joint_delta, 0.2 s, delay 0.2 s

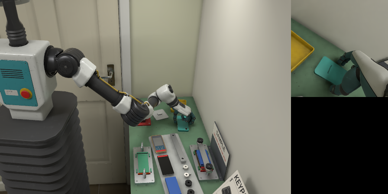R joints -9 50 77 12 -70 91, 304 -666 20, 0 -1 -100, 3 -100 1, 68, tips 15 5 124, 24 88 125, 6 88 125, -9 40 66, -21 39 59. Torso joints 458. Base. Camera -948 -572 986, 83 8 -55, 10 -100 1

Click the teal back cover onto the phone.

R507490487489508496499t500503500i500498500m500498500r500500499l500500500 B500500500
